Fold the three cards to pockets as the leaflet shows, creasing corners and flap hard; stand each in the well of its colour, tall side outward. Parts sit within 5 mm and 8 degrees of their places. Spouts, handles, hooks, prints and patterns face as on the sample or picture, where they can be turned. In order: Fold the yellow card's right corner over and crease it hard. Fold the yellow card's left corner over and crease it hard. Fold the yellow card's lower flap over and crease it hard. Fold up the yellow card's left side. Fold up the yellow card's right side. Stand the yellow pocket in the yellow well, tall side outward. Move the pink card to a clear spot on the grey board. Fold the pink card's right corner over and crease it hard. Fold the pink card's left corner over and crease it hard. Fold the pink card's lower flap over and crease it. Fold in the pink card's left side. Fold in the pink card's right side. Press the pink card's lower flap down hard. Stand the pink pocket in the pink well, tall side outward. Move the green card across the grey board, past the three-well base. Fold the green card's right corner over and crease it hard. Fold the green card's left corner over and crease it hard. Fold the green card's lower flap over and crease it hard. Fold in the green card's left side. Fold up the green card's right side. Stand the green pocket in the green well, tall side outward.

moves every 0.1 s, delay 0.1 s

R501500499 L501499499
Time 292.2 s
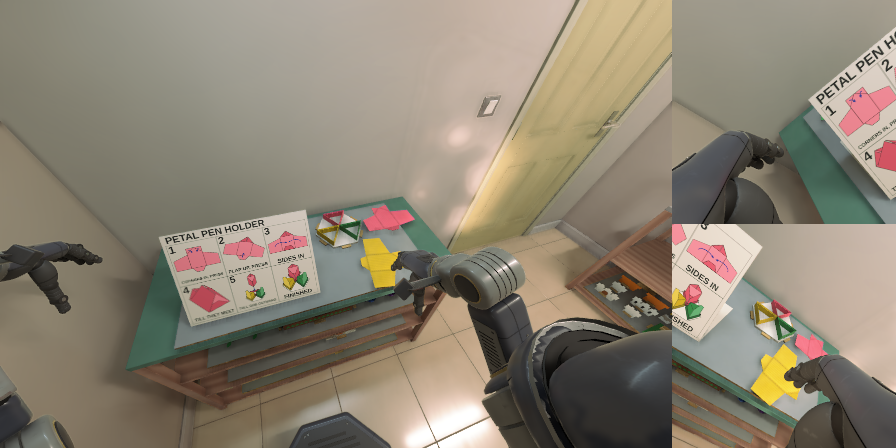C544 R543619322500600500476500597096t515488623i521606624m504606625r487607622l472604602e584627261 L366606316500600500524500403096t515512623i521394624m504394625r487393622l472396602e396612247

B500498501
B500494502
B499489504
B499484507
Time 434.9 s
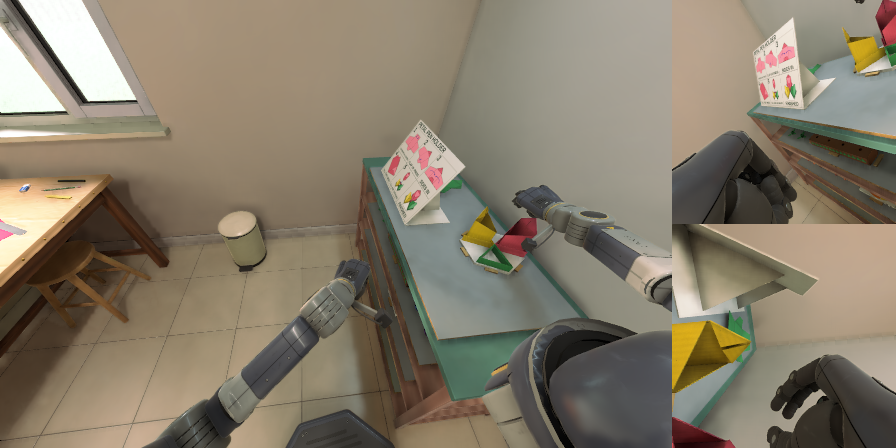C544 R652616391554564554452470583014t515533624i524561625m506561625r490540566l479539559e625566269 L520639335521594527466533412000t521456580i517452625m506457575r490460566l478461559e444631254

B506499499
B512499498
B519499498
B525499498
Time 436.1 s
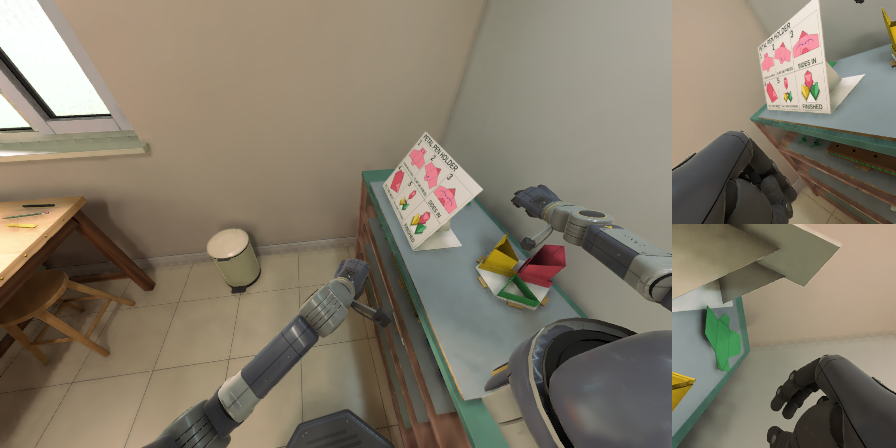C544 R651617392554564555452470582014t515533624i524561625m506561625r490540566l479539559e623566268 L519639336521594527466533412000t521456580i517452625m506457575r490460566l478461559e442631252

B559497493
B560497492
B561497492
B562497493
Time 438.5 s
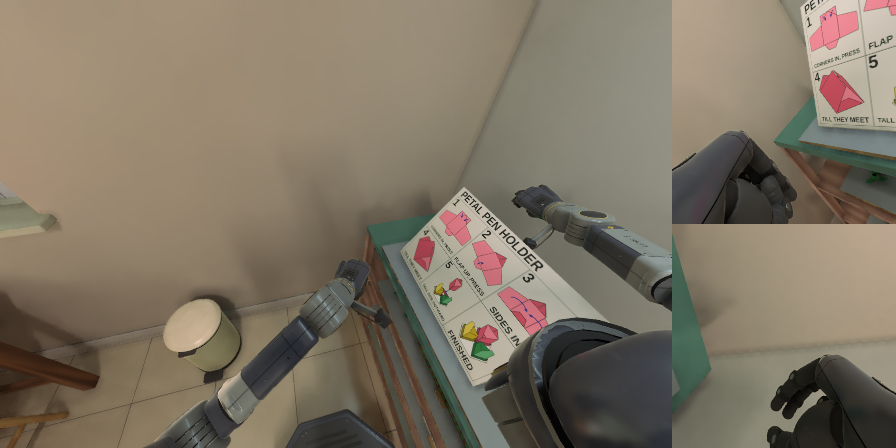C544 R651617391554564555452470582014t515533624i524561625m506561625r490540566l479539559e622566270 L519639335520594527466533412000t521456580i517452625m506457575r490460566l478461559e441631254

hold
hold
Rt500496501i500506501m500498498
Rt500483503i498520503m499487487
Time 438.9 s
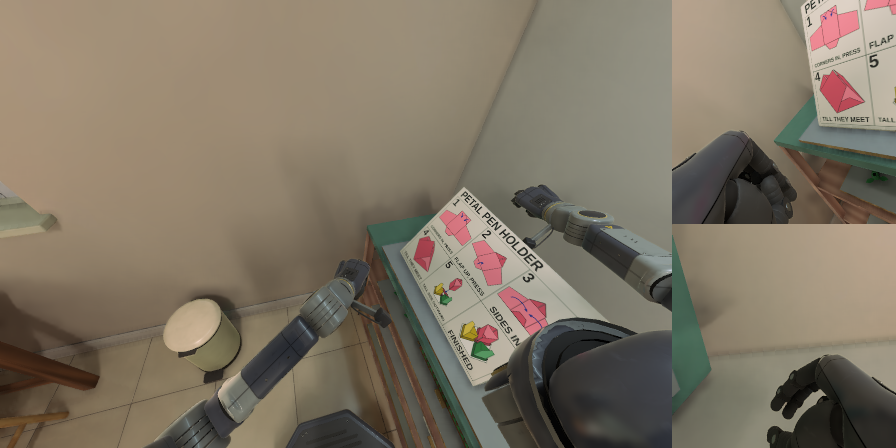C544 R650617391554564555452470582014t515533624i524561625m506561625r490540566l479539559e622566270 L519640336520594527466533412000t521456580i517452625m506457575r490460566l478461559e441631254

Rt500468502i497533502m499480468
Rt500464499i495536498m500485458
Rt501470496i495525495m501497466
Ri494512496m501502481
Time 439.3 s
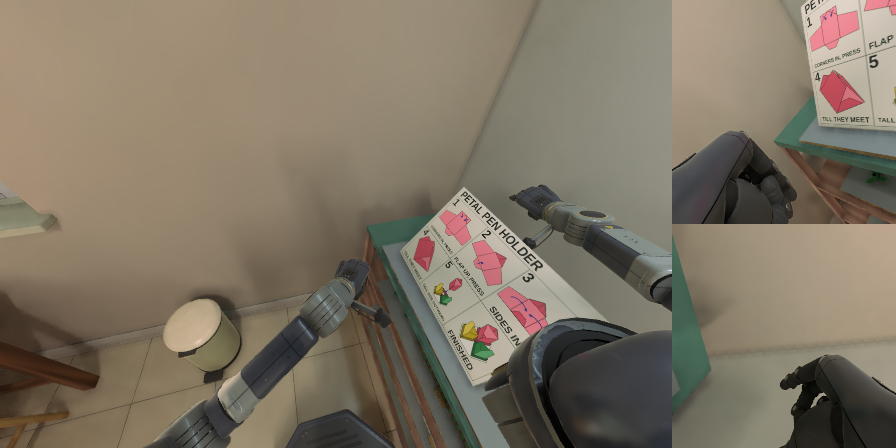C544 R651617391554564555452470582055t515499626i520598627m505541587r490540566l479539559e622566270 L519639336520594527466533412000t521456580i517452625m506457575r490460566l478461559e441631255

hold
Rt500498499m500499497
hold
R500501495499500501500t500510501i500494500m500500499
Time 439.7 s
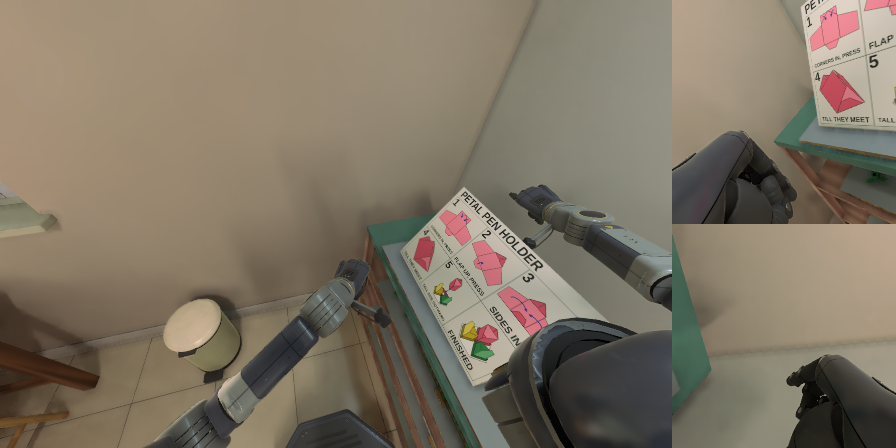C544 R651617391554564555452470582070t515488623i515602625m506543575r490540566l479539559e622566270 L519640336520594527466533412000t521456580i517452625m506457575r490460566l478461559e441631255

R501510484494499505500t500517501i500488500
R502520473489499509500t500516501i500488500
R503527465488499510500t500514500i500488500
R503531462488498510500t500514500i500487500
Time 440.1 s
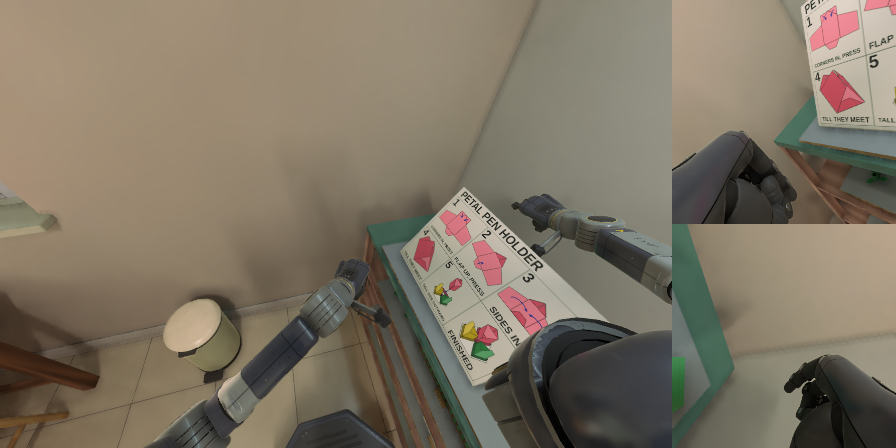C544 R651624383547575547453475585048t516504624i515590625m506544574r490540566l479539559e623560269 L519640336520594527466533412000t521456580i517452625m506457575r490460566l478461559e441631254

R504532462488499510500t500514500i500487500
R504533463487499510500t500512500i500488500
R503535464487498510500t500501500i500498500
R503535469487498509500i500499500
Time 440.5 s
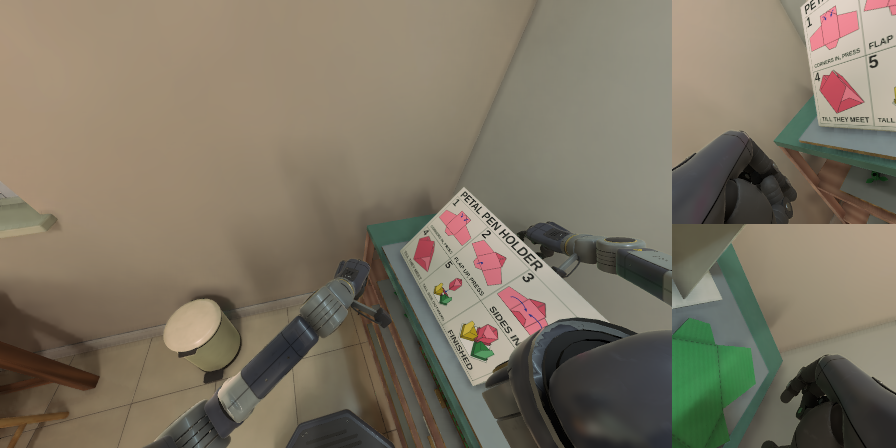C544 R653640366533588533455485588025t515519624i515575625m506544574r490540566l479539559e623558267 L519640336520594527466533412000t521456580i517452625m506457575r490460566l478461559e441631255

R502530478487499509500t500501500i500496500
R501521487489499508500i500495500e496513517 Le500500500
R500510494493499504500t500505500e497511508
Ri500497500e499505503
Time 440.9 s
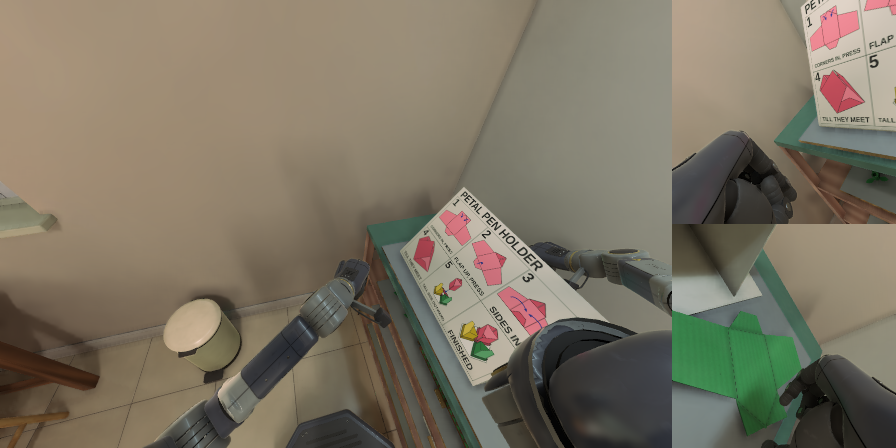C544 R653652357521596517454494589023t516519624i515572625m506544574r490540566l479539559e622562272 L519640336520594527466533412000t521456580i517452625m506457575r490460566l478461559e441631254

Rt500509498i501491498m500500498r500500498l500500498
Rt499500500i499500500m501500500r500500501l501500500
R499503498t499500500i499502500m500500501r500500501
R499516498m500500501r500500501l500500501
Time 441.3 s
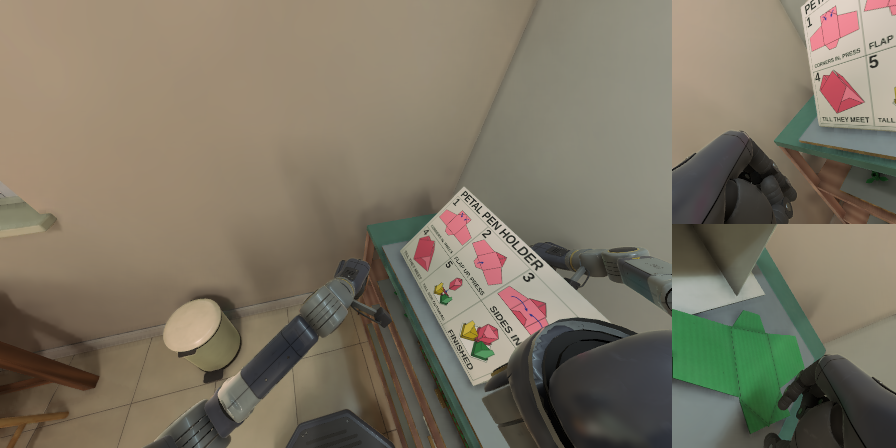C544 R653652357521596516454495589017t515524624i515568625m507544573r490540565l479539559e622562272 L519639336521594527466533412000t521456580i517452625m506457575r490460566l478461559e441631255

R499523498501500500500e498526501
R499519498
R499511498
R499504499
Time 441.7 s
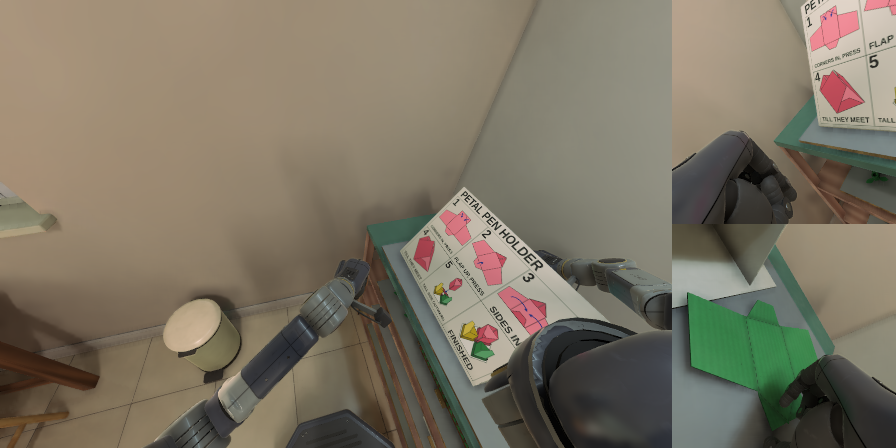C544 R653661357521596517454495589020t515523624i515571625m506544574r490540566l478539560e621570272 L519639336520594527466533412000t521456580i517452625m506457575r490460566l478461559e441631255

R498502499500500500500t500504500i500496500
R498502501
R497502503i500496500
R496502505t501504500i500496500
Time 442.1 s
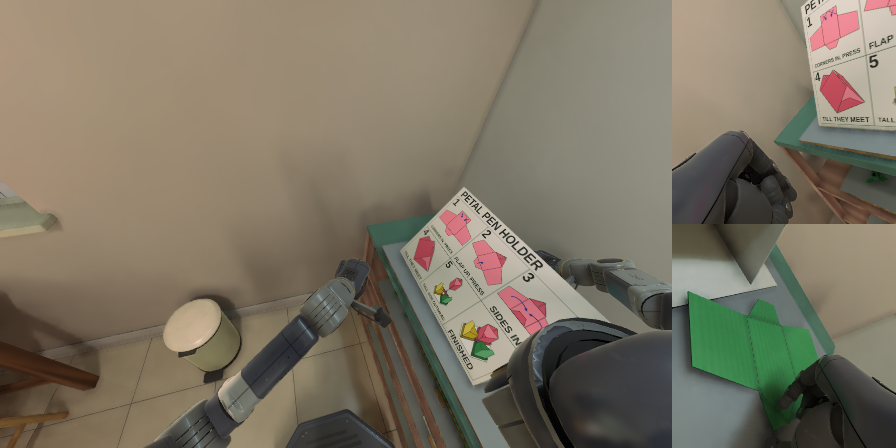C544 R654661357521596516454495589017t513524624i515568625m506543574r490540566l478539560e621571273 L519639336521594527466533412000t521456580i517452625m506457575r490460566l478461559e442631255

R496502505500500500500i500496500
R496501504497500499500t502505500i500496500
R495501504494500498500t502500500i500496500
R496500503491500496500i500496500e496492513
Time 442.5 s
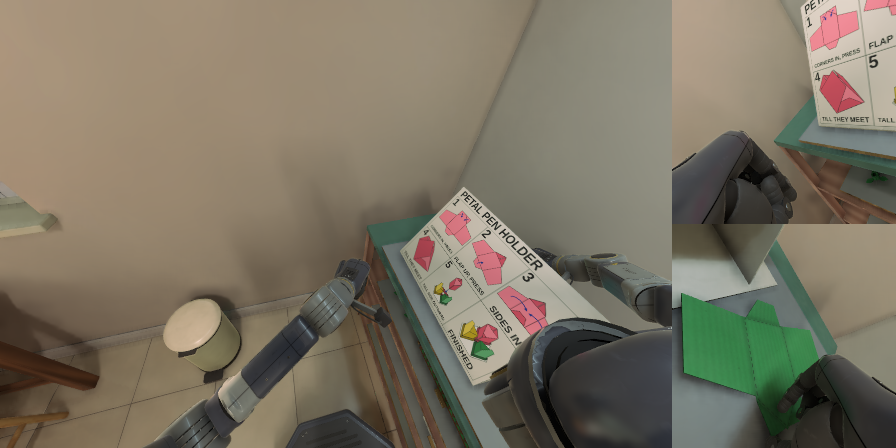C544 R653661359523597513454499589013t513525624i515563625m506543574r490540566l478539560e621570276 L519639336520594527466533412000t521456580i517452625m506457575r490460566l478461559e442631255

R496500502489500494500i500497501e496493514
R496500502488500494500i500497501e494492519
R497500501488500494500i500496500e493493521
R497501500489500494500i501495500
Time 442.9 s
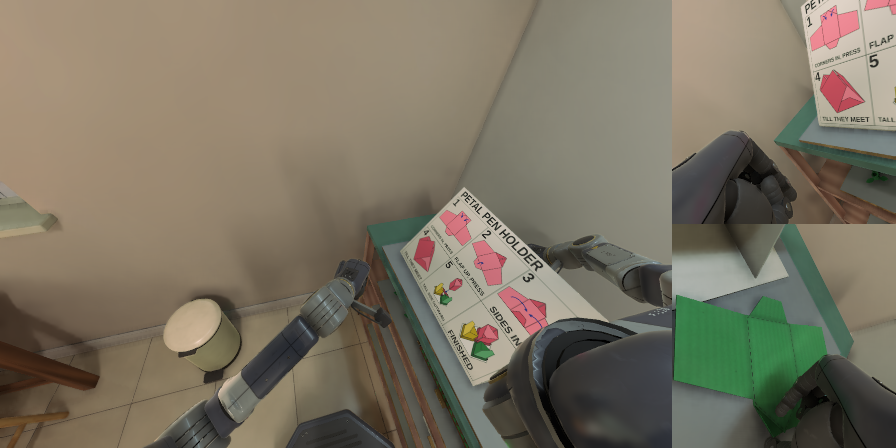C544 R652660360531595498455516588013t514523624i516559626m506543574r490540566l478539560e619566282 L519640336520594527466533412000t521456580i517452625m506457575r490460566l478461559e442631255

R498501499491500495500i501494500e494499514
R499502499494500498500i501495500
R499502498t501504500i500498499
Rt501510498i501494497m500500499r500500499l501500499
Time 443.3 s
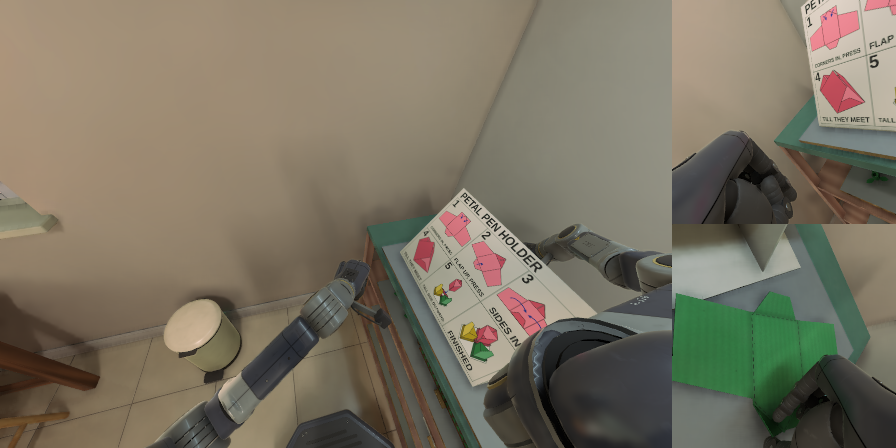C544 R652661360535593488456528585010t514523624i517552625m506543574r490540566l478539560e616566288 L519640336520594527466533412000t521456580i517452625m506457575r490460566l478461559e442631254

Rt502517496i502489494m500500497r500500497l501500497
Rt502518495i502488494
Ri502488495m500500497r500500497
Rt501505499i501495498m500500497r500500497l501501497
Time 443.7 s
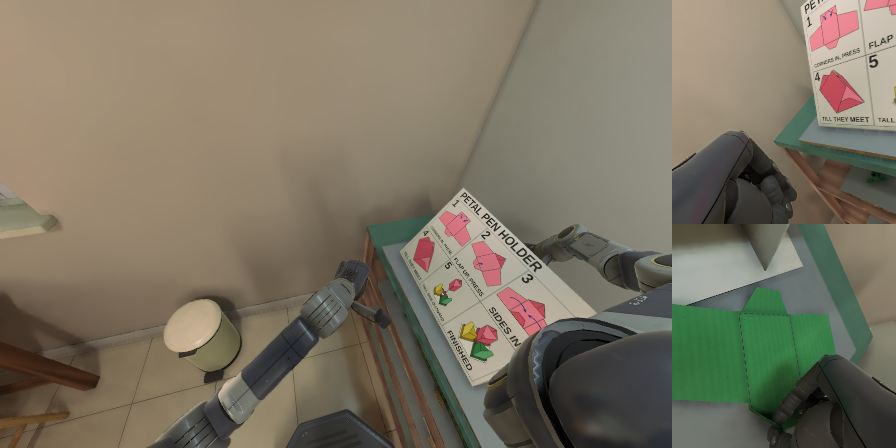C544 R651662360535593487456528585000t515534622i518546622m506544571r490540563l479539557e616566288 L519640336520594527466533412000t521456580i517452625m506457575r490460566l478461559e441631254

Rt501501501i500498500m500500497
Rt501499500i500500501m500500497r500500497
R500495498505500502500t501502500i500498500m500500497r500500497l500500498e506506488
R500488496511500505500t501504499i500497499m500500497l500500498e513510471
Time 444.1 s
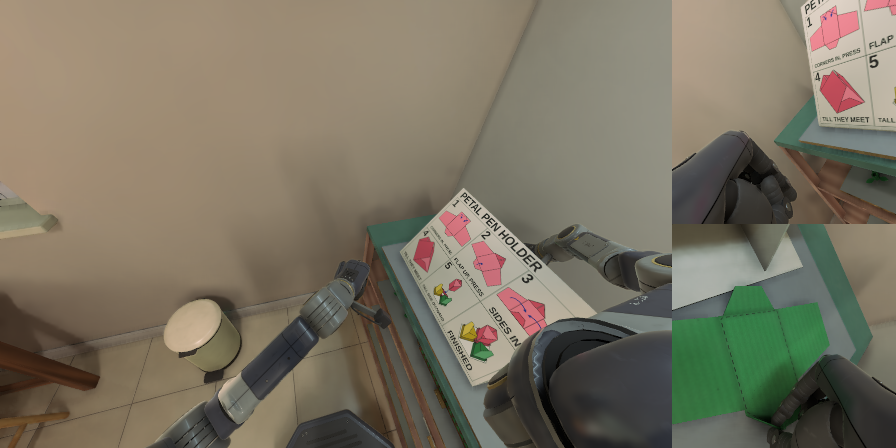C544 R651661360535593488456527585000t515532623i518546623m506544568r490540560l479540554e616566288 L519640336520594527466533412000t521456580i517452625m506457575r490460566l478461559e442631254

R501479495515500508500t501506499i501496499m500500497r500501498
R501470496517500508500t501505499i500497499l500501499
R500465496516500508500t501505499i501496499m500501498
R500463497516500508500t501506499i501494498r499501499l500501499
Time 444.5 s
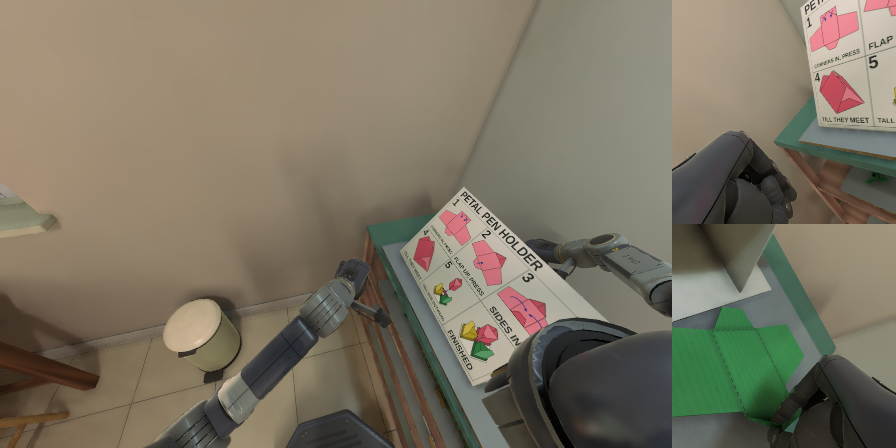C544 R652651360524596510454502589000t515532623i518545623m506544565r491541558l479540552e621567273 L519639336521594527466533412000t521456580i517452625m506457575r490460566l478461559e441631255

R500465498516500508500t501509498i501494498e504503475
R500466498516500509500t502511497i501492496m500501499r499501499l500501499
R499467499517500509500t502512496i502490495r500501499
R498471500516499508500t502513496i502490495
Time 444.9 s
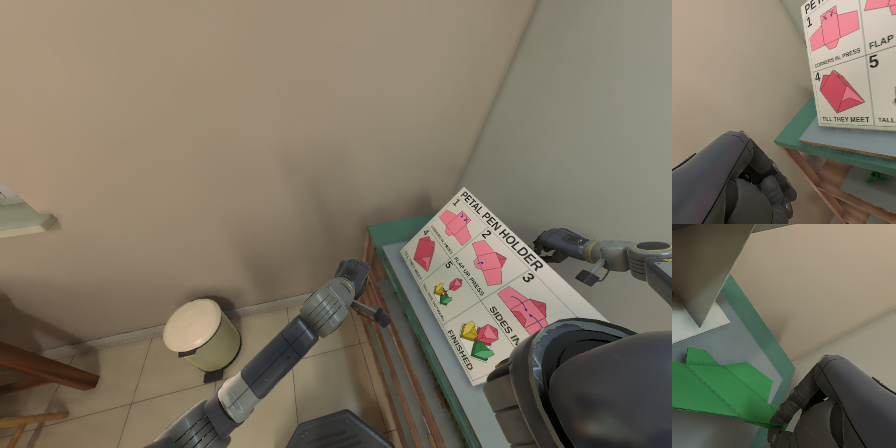C544 R652635360512593534456475586000t515533624i518544623m506545563r490542557l478542551e624568260 L519639336521594527466533412000t521456580i517452625m506457575r490460566l478461559e441631255

R498476501516499508500t503515495r500501499
R499481500516500508500t503513496i501495498r500501499
R499488499512500506500t503515495i501494497
R499495499505500503500t502509497i500498499
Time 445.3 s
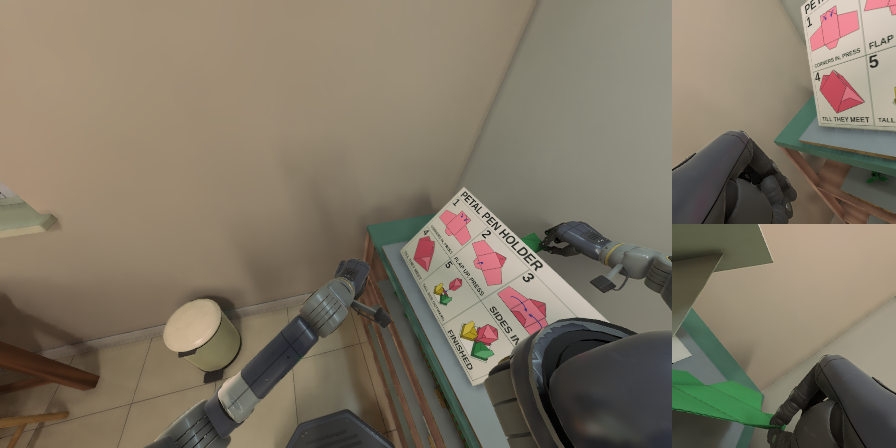C544 R651625361501584555460450577000t514533624i518543623m506545563r490543556l478542551e623575253 L519639336520594527466533412000t521456580i517452625m506457575r490460566l478461559e441631255

Rt502504499i500499499
Rt502502500i500497499
R499499499
R499491499t502504499i501495498m500499501
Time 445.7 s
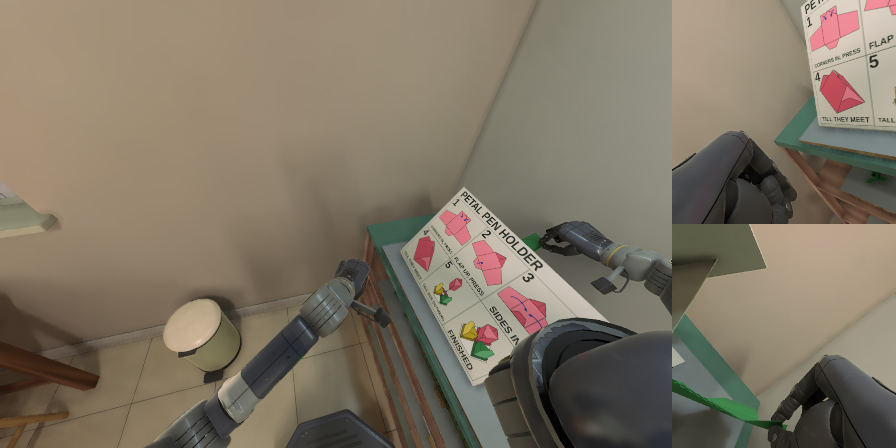C544 R651624361500582557461448576000t515533623i517546624m506545563r490543556l478542551e622577252 L519639336520594527466533412000t521456580i517452625m506457575r490460566l478461559e441631255

R500477499501500500500t502507499i501493497r500500501
R500466498502500501500
R500460498502500502500
R500458499503500502500
